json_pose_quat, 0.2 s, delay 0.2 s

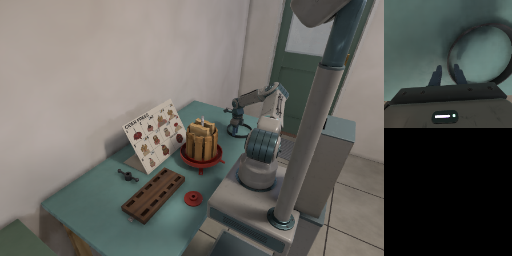R 363 -550 37, -1 0 -100, 1 -100 0, 30. Base. Camera -82 738 894, 45 -72 -53, -85 -53 1
{"arm": {"position": [0.363, -0.550, 0.037], "rotation": [0.002, -1.000, -0.003, 0.003], "gripper": 0.030}, "base": [0.000, 0.000, 0.000]}

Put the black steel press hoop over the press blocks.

{"arm": {"position": [0.364, -0.550, 0.022], "rotation": [0.001, -1.000, -0.003, 0.002], "gripper": 0.000}}
